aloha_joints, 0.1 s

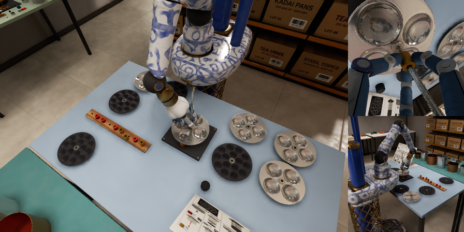R joints -13 38 -6 116 44 46 -146, 411 160 892, -22 41 -88, -41 78 47, 15, tips 0 -15 145, 14 9 148, -13 8 147. Torso joints 585. Base. Camera 783 338 1515, -48 -33 -82, -53 85 -3
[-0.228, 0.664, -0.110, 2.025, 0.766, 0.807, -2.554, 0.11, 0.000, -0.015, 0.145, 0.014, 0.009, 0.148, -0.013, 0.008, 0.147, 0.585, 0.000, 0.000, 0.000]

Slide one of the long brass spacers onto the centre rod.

[-0.210, 0.706, -0.089, 2.025, 0.789, 0.765, -2.589, 0.00, 0.001, -0.010, 0.143, 0.000, 0.000, 0.140, -0.001, 0.004, 0.141, 0.585, 0.000, 0.000, 0.000]
